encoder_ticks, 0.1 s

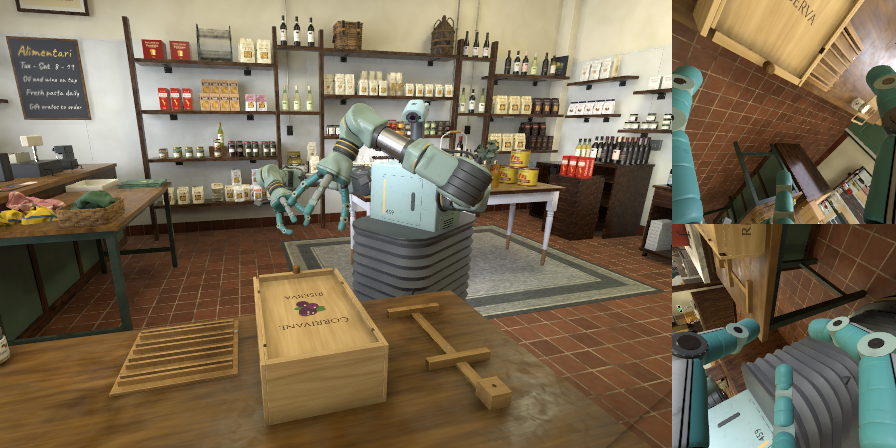R joints 76 76 -66 122 -71 65 -29, 405 -199 972, 14 81 -57, -60 -39 -70, 50, tips 0 -33 147, 28 17 146, -29 16 147. L joints 104 25 -68 101 -141 122 68, 554 66 1084, 49 -15 -86, 73 62 30, 142, tips 0 82 146, 71 -41 146, -71 -41 146. Torso joints 250. Base. Camera 1100 691 1282, -68 -69 -27, -71 70 0
2912,2910,1293,3436,1241,2789,1723,50,0,-33,147,28,17,146,-29,16,147,3229,2335,1271,3192,443,3433,2825,142,0,82,146,71,-41,146,-71,-41,146,250,0,0,2048

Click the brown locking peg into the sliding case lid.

done
